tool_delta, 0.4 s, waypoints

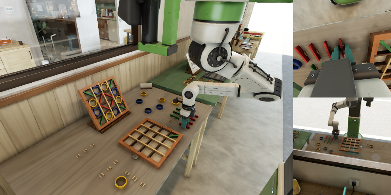R 241 630 752, 0 100 0, -59 0 -81, 20. Base. Camera 650, 1 51 86, 100 -2 0

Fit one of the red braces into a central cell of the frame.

R500500500500500500480 B500499501
